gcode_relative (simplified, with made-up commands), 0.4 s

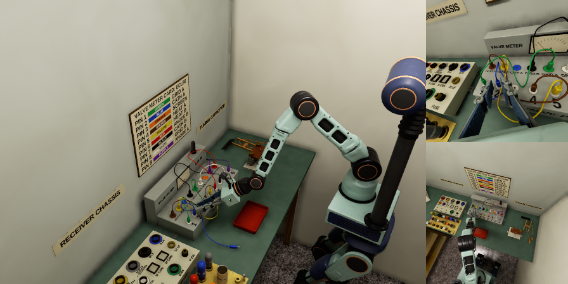R 572 368 126, 71 41 -57, 50 -87 -1, 23. Base. Camera -104 1265 1226, 47 -68 -56, -83 -56 0

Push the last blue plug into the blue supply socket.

G91 G1 X-23.3 Y-13.4 Z73.5
